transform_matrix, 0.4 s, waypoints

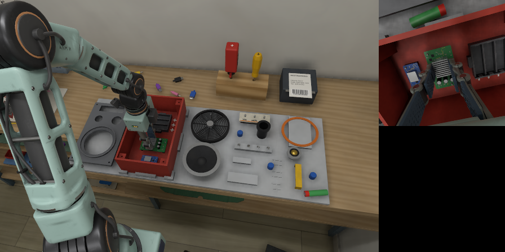R 420 31 54, 0 0 -100, 100 -1 0, 29. Base. Camera -47 -259 862, 55 17 -82, 17 -98 -9
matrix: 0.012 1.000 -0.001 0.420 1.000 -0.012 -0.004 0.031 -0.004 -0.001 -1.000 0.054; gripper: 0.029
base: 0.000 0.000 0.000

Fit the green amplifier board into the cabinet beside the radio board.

matrix: 0.021 1.000 -0.001 0.420 1.000 -0.021 -0.003 0.031 -0.003 -0.001 -1.000 0.053; gripper: 0.044
